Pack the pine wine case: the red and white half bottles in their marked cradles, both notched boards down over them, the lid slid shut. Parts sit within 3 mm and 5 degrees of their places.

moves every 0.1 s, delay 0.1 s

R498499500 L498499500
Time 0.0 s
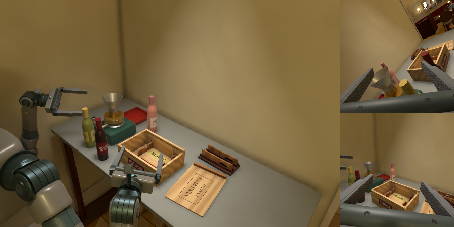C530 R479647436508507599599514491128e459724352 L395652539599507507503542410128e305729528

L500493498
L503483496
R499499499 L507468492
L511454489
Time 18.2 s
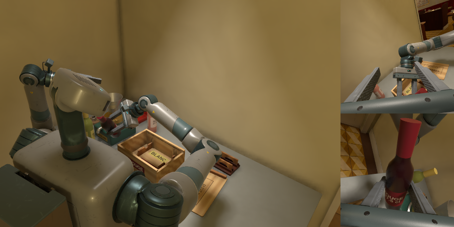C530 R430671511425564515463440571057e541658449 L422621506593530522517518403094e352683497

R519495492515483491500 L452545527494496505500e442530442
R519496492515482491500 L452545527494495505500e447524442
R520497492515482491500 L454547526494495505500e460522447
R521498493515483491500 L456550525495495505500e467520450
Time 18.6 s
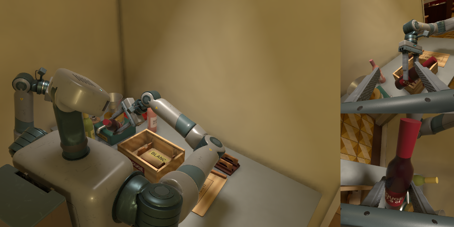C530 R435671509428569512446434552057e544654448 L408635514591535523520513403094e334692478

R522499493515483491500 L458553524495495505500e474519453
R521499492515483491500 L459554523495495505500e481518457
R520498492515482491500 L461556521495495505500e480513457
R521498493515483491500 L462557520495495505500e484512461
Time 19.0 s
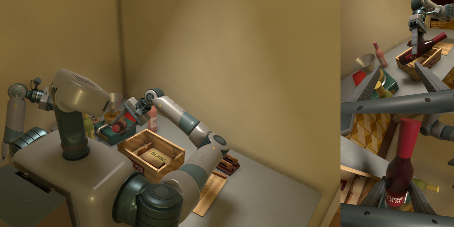C530 R442671507433574511431433528057e547651448 L394653522588540526525508403094e327698462

R521499493515483491500 L463558520494495505500
R521499493515483491500 L464558520494495505500
R521499493515482491500 L466556519495496505500e488503472
R521500494515482491500 L469552517496496504500e486499475
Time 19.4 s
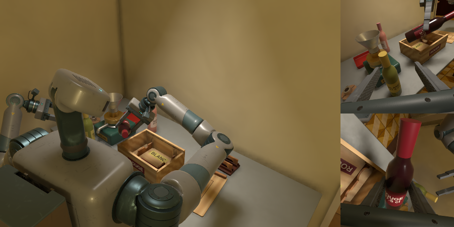C530 R449672506439579511421439501057e551648446 L381673529585546527529503404094e324702452

R520500494516483491500 L475541512497497503500
R520502494516483491500 L482529508497497503500
R520503494516483491500 L490515504
R520505495515483491500
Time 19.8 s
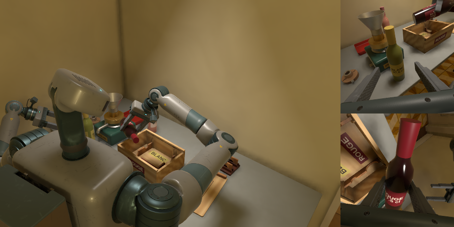C530 R456674504446583515418451471057e555647444 L374685533582550528532500405094e321702446

R519506494515483491500
R518507495515483491500
R518508494515483491500
R518508495515483491500
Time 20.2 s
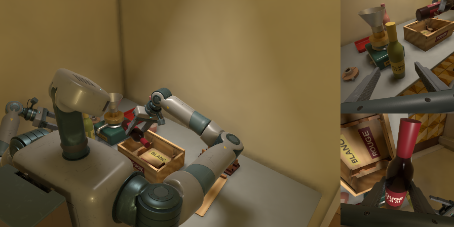C530 R462677503451585519422467447057e559646441 L374685533582550528532500405094e321702446

R518508495515483491500
R518509495515483491500
R515515495513485492500
R512521496511488494500
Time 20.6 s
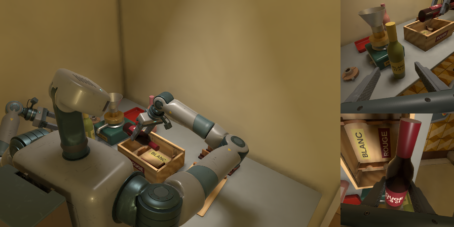C530 R467682502455586524431484429057e563647438 L374685533582550528532500405094e321702446

R508525497507493496500
R505524497
R502516498
hold
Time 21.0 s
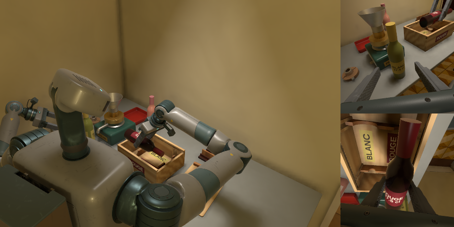C530 R469690502457586526434489426057e565652435 L374685533582550528532500405094e321702446

hold
hold
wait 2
R500505500501499501500
R500513502
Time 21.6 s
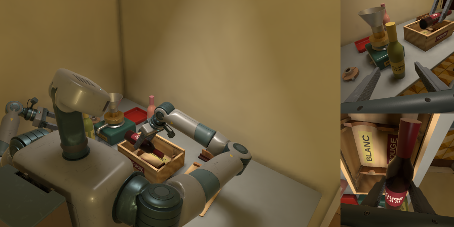C530 R469692502457586526434489425057e565653435 L374685533582550528532500405094e321702446

R500523502501498501500
R500528502
R501532500
R501533499
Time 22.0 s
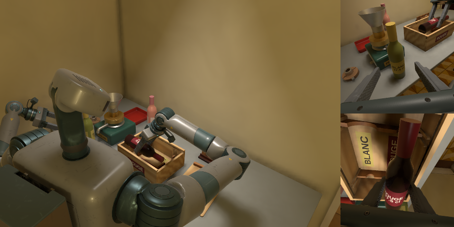C530 R469702503456586526435489424057e564659434 L374685533582550528532500405094e321702446

R501532498
R501529498
R501523498
R501517498e499506498
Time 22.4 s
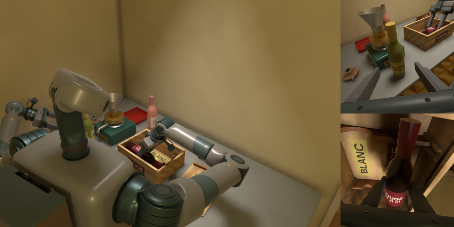C530 R469713503456586526435489424057e563665432 L374685533582550528532500405094e321702446

R500511498e500501499
R500509498e501498500
hold
hold
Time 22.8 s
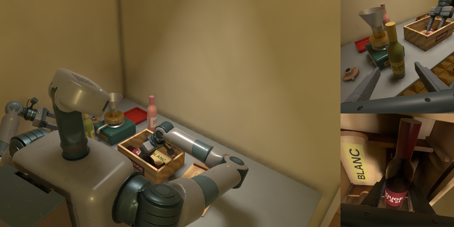C530 R468716503456586526435489425058e564665431 L374685533582550528532500405094e321702446

R502500499 L501499499
hold
hold
R501497499500500500500
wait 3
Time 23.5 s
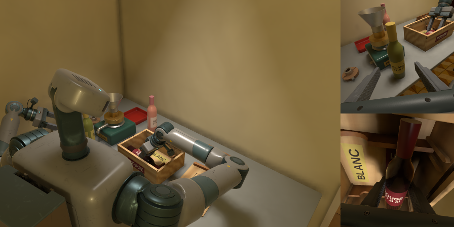C530 R468716503455586526435489425057e564665431 L374685534582550528532500405094e321702446

R501497498
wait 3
R500499499500500500510
R500499499500500500505
hold
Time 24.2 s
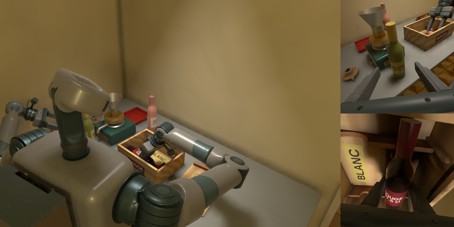C530 R469715503455586526435489425068e564665431 L374685533582550528532500405094e321702446

hold
R501498498 L502500499
R503490497 L509503502
R507479495 L518508506
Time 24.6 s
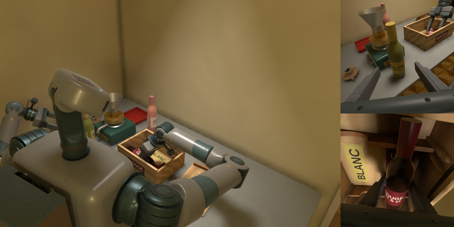C530 R469715503456586526435489425062e564665431 L374685534582550528532500405094e321702446

R510466494 L528514509
R512456492 L534518511501500499500
R511451492 L537520511
R511452492 L537520511
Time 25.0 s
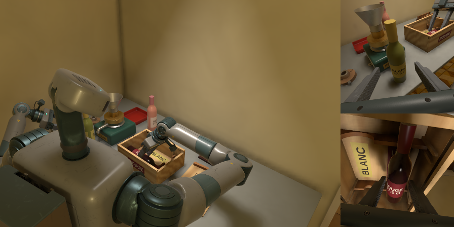C530 R472702501456586526435489425062e568657431 L385692538582550528532500405094e326705448

R509460493 L533518510
R507472494 L528515507
R503484496 L520511505
L514507503
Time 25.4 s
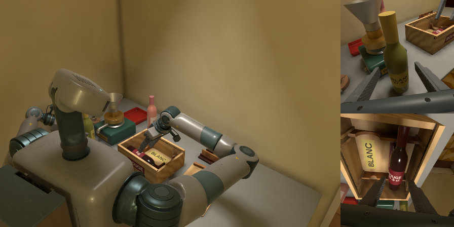C530 R475692500456586526435489425062e570651431 L394697541582549528532500405094e330708450

L508503502
L504501500
hold
L500499498500500500460
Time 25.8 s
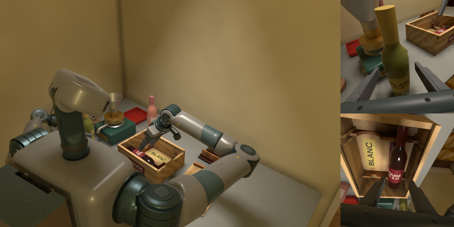C530 R475691500456586526435489425062e570650431 L396699542582549528532500405094e331709451

L500499498500500500460
L500498499500500500460
L500498499500500501460
L500498499500500500490
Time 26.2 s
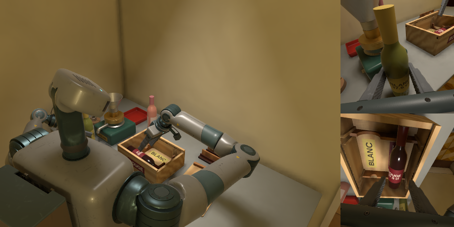C530 R475691500456586526435489425062e570650431 L396699542582549528532500405057e331709450

L500498499500500500490
L500498499500500500490
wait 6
L500498499
hold
R500500499
hold
L500497499
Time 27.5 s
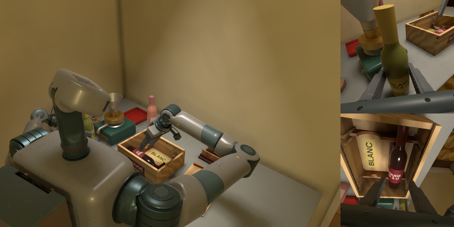C530 R475691500456586526435489425062e570651431 L396699542582550527532500405057e331708451

hold
hold
R505495499499503500475 L500486499e501498506
R510492499498507502500 L500475498500499500500
R517486500496513503500 L502465495499498500500
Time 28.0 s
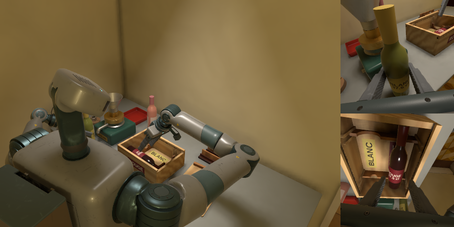C530 R475691500456586526434488426040e571650430 L396697542582550528532500405057e331708452

R522484500494518505500 L505462491496496501500
R525481502492521506500 L510463484491492501500
R526480502492522506500 L513467478487488502500
R527480502491522506500 L516470473484486502500
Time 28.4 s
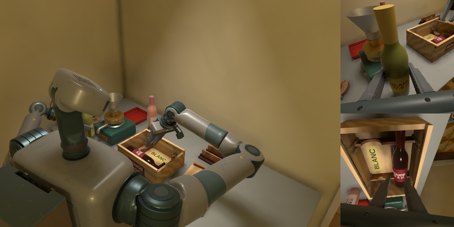C530 R482686501457585529421480442037e575647427 L398686539580553529538494408057e327703456

R527480502492522506500 L518472471483485502500e491483514
R527480502492522506500 L519472471482484502500e492480519
R527481502492522506500 L520474471481484503500
R527482502492522506500 L522477471481484503500
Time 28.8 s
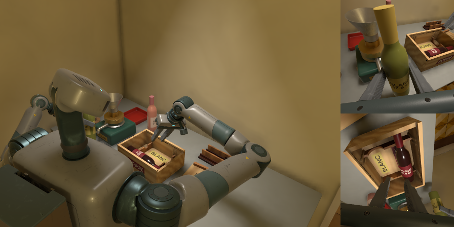C530 R491679502459586531411469466037e578644424 L404677530572562531554477419057e324696461

R528484502492523506500 L524480472481484502500
R529486502491523506500 L527484473481484502500
R529488502491522506500 L530488474481484502500
R530491502492522506500 L533492475481484503500e505464539
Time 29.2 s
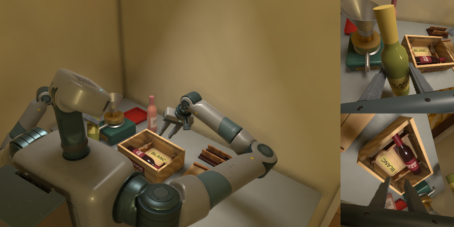C530 R500674504461586533408461494037e582641421 L413672522565571529569463438057e321684471

R531494502492522506500 L535496477481484503500
R532496502492522506500 L537497479482484503500
R532497502492522506500 L538498481482484503500
R533498502492522506500 L540498483481484502500e537478544
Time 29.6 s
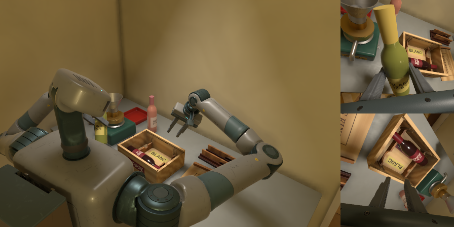C530 R511673505464587534413455522037e584640417 L425672515557579524580454461057e327673486

R532499502492522505500 L541498486481484502500e544482543
R533499502492522505500 L542497488481483502500e546481541
R533499502492523506500 L542497489481484503500e546480538
R533499501492523506500 L543498491481484503500e544477534
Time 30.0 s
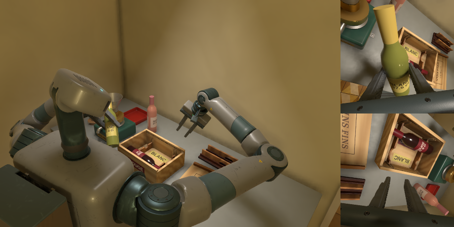C530 R522673507467588534425454547037e587638414 L439672511550585516586451488057e341667500

R533499501492523506500 L543499492481484503500e543478530
R532499501492522506500 L543500494481484503500e546486526
R532499502492522506500 L543501495481484503500e545490522
R532499502492522506500 L543502497482484503500e544491519
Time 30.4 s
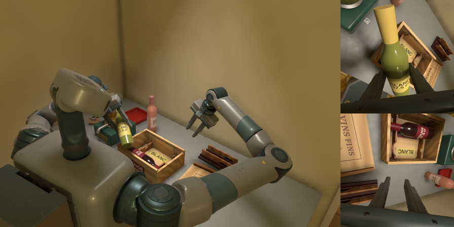C530 R533673508470589534444455569037e588637411 L453673509545589505588455515057e356661509

R532499502492522506500 L543504498482483502500e543496514
R532500501491522506500 L543505499482483502500e544503511
R532501501491522506500 L543506500481484502500e545507508
R531503501492522505500 L543507502481484503500
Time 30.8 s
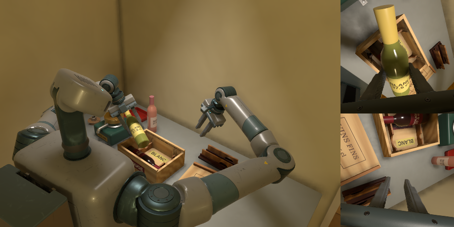C530 R543673509472591532467460585037e589636410 L468676509542590494584464541057e370661514

R530505501492522505500 L543508502481484503500
R529507501492523505500 L543508502482484503500
R528509501492523506500 L542509502482484502500
R527512501492523506500 L537514502484486502500
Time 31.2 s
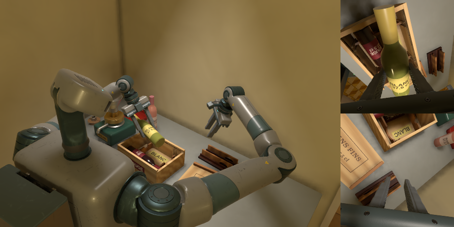C530 R555675510474592530497469595037e590636410 L485680511541589480574480565057e385664515

R527514501492522506500 L531520502487488501500
R526516501492522505500 L520524500491492501500
R525517501492522505500 L510524500
R524519501492522505500 L502516499
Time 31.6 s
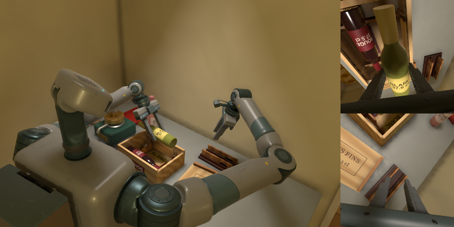C530 R563680511475593527520477595037e589637410 L493687512542587474566490574057e391669514

R524519501492522506500
R524519501492522506500
R524519500492522506500
R523518500492522505500
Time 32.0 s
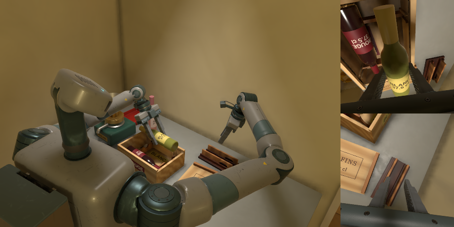C530 R572688512475594524548490587037e588639411 L493690512543587474566490575057e390670513

R521517500493520504500
R517513501494516503500
R512508500496511502500
hold
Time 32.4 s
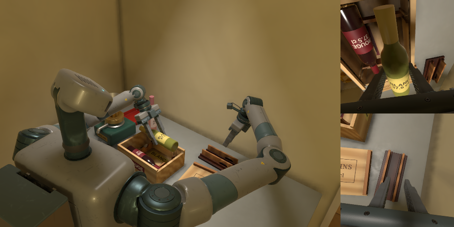C530 R578693513475594522564499577037e587640414 L493690512543587474566490575057e390670513

R502501499
R500499499500501500500
hold
hold
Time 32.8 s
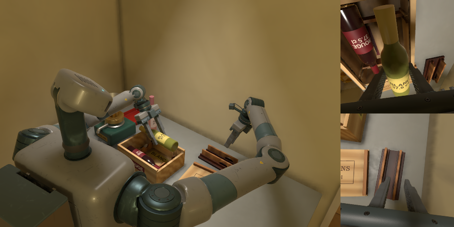C530 R580694513475595521566500575037e587640414 L493690512543587474566490575057e390670513

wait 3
R498498499 L499497500
hold
hold
L499497499
hold
hold
L499508498500500499500
L499519498
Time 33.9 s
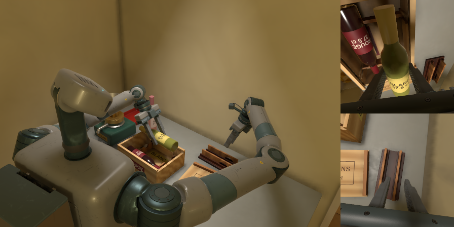C530 R579693513476595521566500575037e586640414 L493691512543586474566490575057e390670513

L499531499
L498536499
L499538499
L498538499
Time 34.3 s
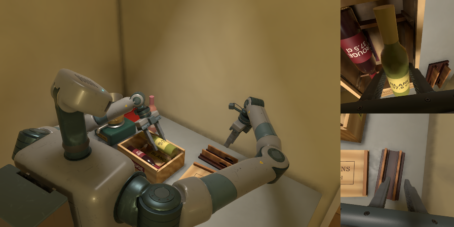C530 R579693513476595521566500575037e586640414 L493705512543586474566490575057e387677510

L499531499
L499524499
L499516499
L499511499
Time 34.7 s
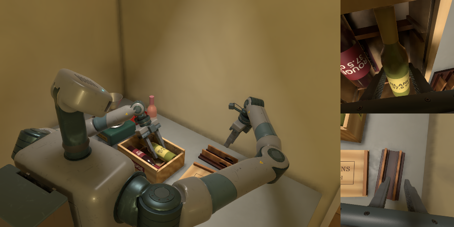C530 R579693513476595521566500575037e586640414 L493713512543586474566490575057e386681508

L499506499
hold
hold
L499498499500500499500
hold
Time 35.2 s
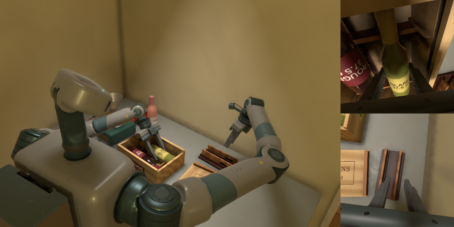C530 R579693513476595521566500575037e586640414 L493715512543586474566490575057e386682507

hold
L499497499
hold
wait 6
L499499499500500500510
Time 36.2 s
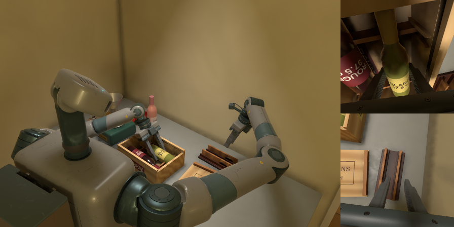C530 R579693513475595521566500575037e586640414 L493715512543586474566489575057e385682507

L499499499500500500505
hold
hold
R498502500 L499498499
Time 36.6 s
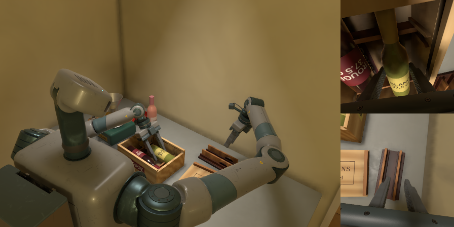C530 R579693513476595521566500575037e586640414 L493715512543586474566489575062e385682507

R496510501 L497489500
R493521503 L495477502
R491533506 L492464504
R489540508500501500500 L489455506
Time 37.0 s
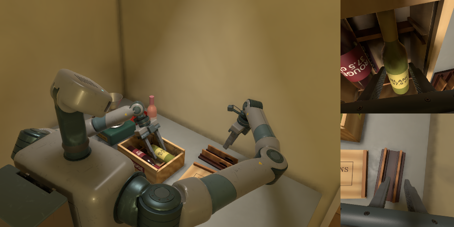C530 R578699514475595521566500575037e585643415 L492709512543586474566489575062e385679508

R489538508 L488451506
R490533506 L488452506
R493524504 L491461504
R495517503 L493472503
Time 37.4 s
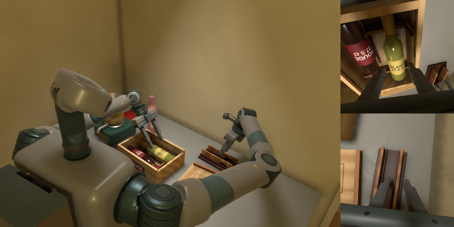C530 R574712517476595521567501574037e583649417 L488693515543586474566489575062e384671512

L496484501
hold
R499500499
hold
